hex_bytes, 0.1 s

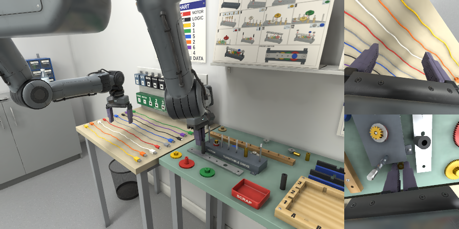R 101 452 851, 8 99 -9, -73 0 -68, 12. L -274 385 991, 0 100 0, -97 0 25, 94. Base. Camera 1261, -2 35 94, 100 5 0

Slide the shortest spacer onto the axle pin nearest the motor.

81D7FE7228027F589EFFF800800800800800800000800800800
